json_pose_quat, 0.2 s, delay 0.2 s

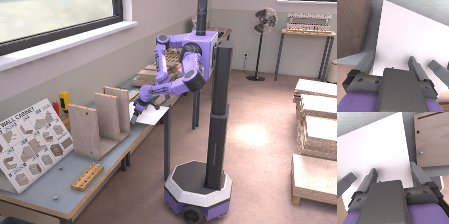R 342 176 876, 45 12 -89, -8 -98 -17, 94. L 353 360 878, 43 -18 -88, -5 -98 17, 94. Base. Camera -264 1873 1663, 24 -87 -42, -96 -27 1
{"right": {"position": [0.342, 0.176, 0.876], "rotation": [0.074, -0.970, 0.056, -0.226], "gripper": 0.094}, "left": {"position": [0.353, 0.360, 0.878], "rotation": [0.091, 0.970, -0.006, 0.223], "gripper": 0.094}, "base": [0.000, 0.000, 0.000]}

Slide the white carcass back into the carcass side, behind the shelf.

{"right": {"position": [0.338, 0.193, 0.850], "rotation": [0.098, -0.968, 0.056, -0.226]}, "left": {"position": [0.347, 0.352, 0.849], "rotation": [0.112, 0.969, -0.005, 0.221]}}
